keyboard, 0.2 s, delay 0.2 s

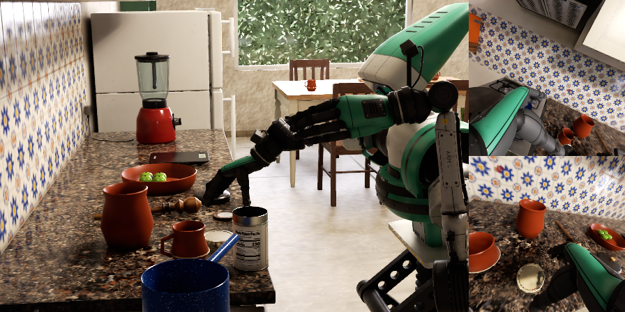R -28 481 1537, -21 94 -28, -87 -5 48, 96, tips 15 -12 123, 21 106 124, 4 106 125, -13 107 122, -28 104 102. L 151 218 1191, -61 44 66, 77 17 61, 96, tips 15 12 123, 21 -106 124, 4 -106 125, -13 -107 122, -28 -104 102. Camera 570, 0 23 97, 100 2 0

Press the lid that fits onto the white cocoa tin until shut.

-
